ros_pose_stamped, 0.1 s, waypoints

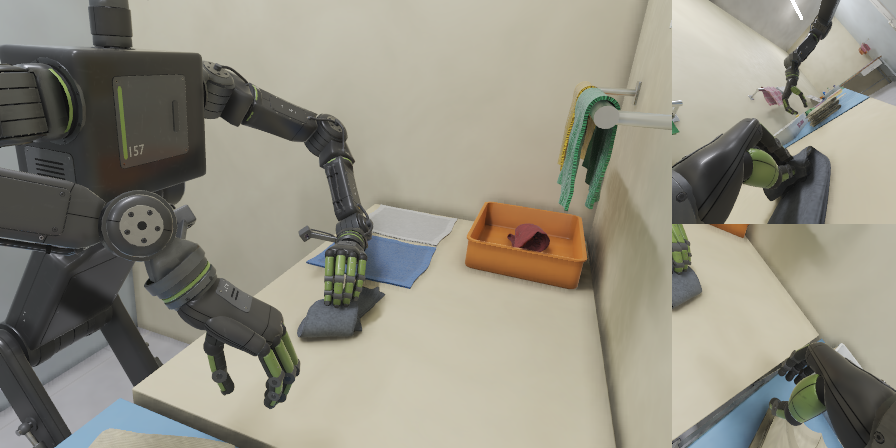R 456 -256 929, 1 0 -100, 89 45 1, 34, tips 15 22 124, 21 71 125, 4 71 126, -12 72 121, -27 73 109. L 416 70 869, 20 -71 -68, -18 66 -73, 2, tips 15 -35 126, 20 -51 126, 3 -53 126, -13 -47 122, -27 -49 110. Base. Camera 712 -644 1293, -36 87 -34, 92 40 5
right_pose: {position: {x: 0.4562, y: -0.2558, z: 0.9288}, orientation: {x: 0.525, y: 0.851, z: 0.002, w: 0.002}}
right_gripper: {position: 0.0344}
right_thumb: {thumb_x: 0.0151, thumb_y: 0.0219, thumb_z: 0.1243}
right_index: {index_x: 0.0209, index_y: 0.0712, index_z: 0.1252}
right_middle: {middle_x: 0.0039, middle_y: 0.0713, middle_z: 0.1256}
right_ring: {ring_x: -0.0124, ring_y: 0.0718, ring_z: 0.1214}
right_little: {little_x: -0.0272, little_y: 0.0733, little_z: 0.1087}
left_pose: {position: {x: 0.4159, y: 0.0703, z: 0.8686}, orientation: {x: -0.121, y: 0.909, z: -0.396, w: 0.056}}
left_gripper: {position: 0.0016}
left_thumb: {thumb_x: 0.0147, thumb_y: -0.0355, thumb_z: 0.1255}
left_index: {index_x: 0.0198, index_y: -0.0512, index_z: 0.1257}
left_middle: {middle_x: 0.0030, middle_y: -0.0530, middle_z: 0.1263}
left_ring: {ring_x: -0.0126, ring_y: -0.0473, ring_z: 0.1216}
left_little: {little_x: -0.0271, little_y: -0.0490, little_z: 0.1096}
base: {forward: 0.0000, left: 0.0000, turn_left: 0.000}

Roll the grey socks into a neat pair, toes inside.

right_pose: {position: {x: 0.4561, y: -0.2565, z: 0.9285}, orientation: {x: 0.527, y: 0.850, z: 0.002, w: 0.002}}
right_thumb: {thumb_x: 0.0149, thumb_y: 0.0220, thumb_z: 0.1243}
right_index: {index_x: 0.0209, index_y: 0.0708, index_z: 0.1256}
right_middle: {middle_x: 0.0039, middle_y: 0.0714, middle_z: 0.1257}
right_ring: {ring_x: -0.0124, ring_y: 0.0723, ring_z: 0.1214}
right_little: {little_x: -0.0271, little_y: 0.0735, little_z: 0.1087}
left_pose: {position: {x: 0.4132, y: 0.0758, z: 0.8583}, orientation: {x: -0.108, y: 0.909, z: -0.399, w: 0.050}}
left_gripper: {position: 0.0000}
left_thumb: {thumb_x: 0.0173, thumb_y: -0.0580, thumb_z: 0.1176}
left_index: {index_x: 0.0199, index_y: -0.0398, index_z: 0.1217}
left_middle: {middle_x: 0.0041, middle_y: -0.0468, middle_z: 0.1234}
left_ring: {ring_x: -0.0121, ring_y: -0.0476, ring_z: 0.1219}
left_little: {little_x: -0.0275, little_y: -0.0494, little_z: 0.1096}
base: {forward: 0.0002, left: 0.0006, turn_left: 0.000}
